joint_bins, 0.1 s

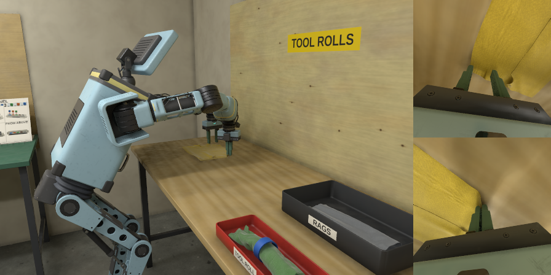R joints 133 11 -122 69 112 -66 8, 609 -85 14, 1 1 -100, 68 -73 0, 2. L joints 114 20 -85 68 83 -90 -38, 625 137 28, 0 0 -100, -100 -9 0, 40. Torso joints 347. Base. Camera -194 -1521 501, 41 88 -24, 90 -43 -2

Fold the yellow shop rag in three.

127 128 128 128 128 128 128 5 129 130 123 128 131 132 117 93 129 128 128 128
